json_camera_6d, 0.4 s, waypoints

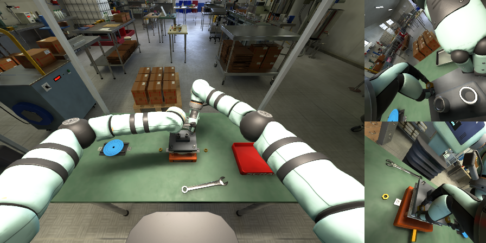R 55 47 614, 0 69 72, -38 67 -64, 8, tips 13 25 105, 13 53 105, 6 38 53. L -50 46 612, 0 69 73, 33 69 -65, 6, tips 14 -26 104, 13 -54 106, 5 -37 53. Base. Head 0 42. Camera 599, 0 -69 -73
{"right": {"position": [0.055, 0.047, 0.614], "rotation": [0.925, 0.273, -0.265, -0.381, 0.669, -0.638], "gripper": 0.008, "thumb": [0.013, 0.025, 0.105], "index": [0.013, 0.053, 0.105], "middle": [0.006, 0.038, 0.053]}, "left": {"position": [-0.050, 0.046, 0.612], "rotation": [0.944, -0.240, 0.227, 0.330, 0.686, -0.649], "gripper": 0.006, "thumb": [0.014, -0.026, 0.104], "index": [0.013, -0.054, 0.106], "middle": [0.005, -0.037, 0.053]}, "base": [0.000, 0.000, 0.000], "head": [0.001, 0.733]}

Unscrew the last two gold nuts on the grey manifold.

{"right": {"position": [0.055, 0.047, 0.612], "rotation": [0.433, 0.654, -0.620, -0.901, 0.320, -0.293], "gripper": 0.013, "thumb": [0.014, 0.021, 0.105], "index": [0.013, 0.056, 0.105], "middle": [0.006, 0.038, 0.054]}, "left": {"position": [-0.050, 0.044, 0.611], "rotation": [0.925, 0.278, -0.259, -0.380, 0.669, -0.639], "gripper": 0.011, "thumb": [0.014, -0.023, 0.104], "index": [0.014, -0.057, 0.106], "middle": [0.005, -0.036, 0.053]}, "base": [0.000, 0.000, 0.000], "head": [0.000, 0.733]}
